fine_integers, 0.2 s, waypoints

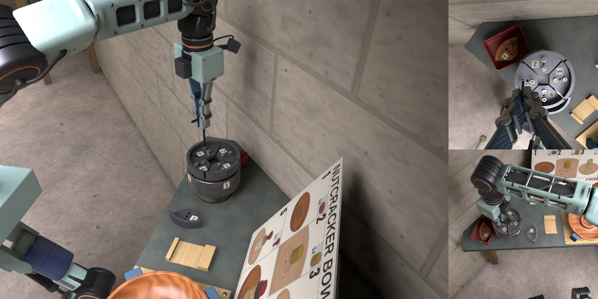R 496 283 190, 0 0 -100, 76 -64 0, 4. Base. Camera 670 -415 674, -14 77 -62, 99 16 -1
49612,28298,19008,-28443,-13229,-4,362,0,0,0

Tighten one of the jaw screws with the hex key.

49450,28452,18808,-30869,-5550,112,0,0,14,0
